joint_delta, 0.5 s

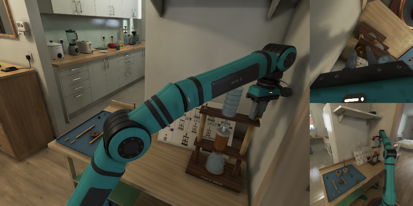R joints 69 24 50 0 107 -89, 349 -740 361, 0 0 -100, -34 94 0, 27. Base. Camera -217 -338 676, 90 -1 -44, 1 -100 4

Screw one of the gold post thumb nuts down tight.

R500497505500495830492 B500500500
